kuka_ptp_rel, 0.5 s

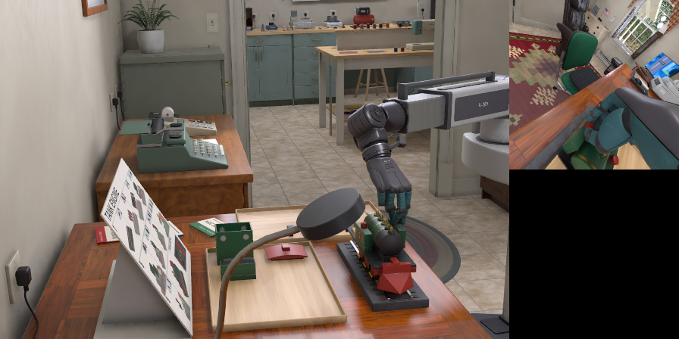R joints -27 91 129 35 -80 -73, 555 367 143, 0 0 -100, -13 99 0, 6, tips 16 37 121, 23 60 122, 6 56 122, -8 29 64, -17 31 57. Torso joints 586. Base. Camera 1175 1698 659, -21 -94 -26, -97 23 -3

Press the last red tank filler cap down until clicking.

PTP_REL {A1 0.00, A2 -0.33, A3 -0.5, A4 0.03, A5 0.27, A6 -0.19}
GRIP(5.6)
SET_thumb({thumb_x 0.0, thumb_y -6.5, thumb_z 2.2})
SET_index({index_x 0.7, index_y 4.6, index_z 0.8})
SET_middle({middle_x 0.4, middle_y 4.8, middle_z 1.7})
SET_ring({ring_x 0.2, ring_y -0.2, ring_z 1.5})
